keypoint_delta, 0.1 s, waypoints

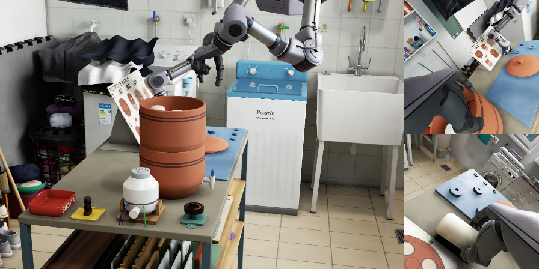R -134 721 2453, -18 98 0, 98 18 -13, 43, tips 15 18 124, 23 75 125, 5 75 125, -12 40 58, -27 38 53. L 29 381 1862, 0 100 0, 82 0 -57, 36, tips 15 -11 124, 24 -81 126, 5 -43 74, -11 -40 66, -27 -37 60. Base. Camera 754, 1 29 96, 100 -2 0

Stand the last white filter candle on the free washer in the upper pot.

R500469498519504496491497491t504538487i498480495m500479493r500502497l500501499 L478494522503501497496500502t499503500i500497500m500500499r500500500l500500500 B500500500
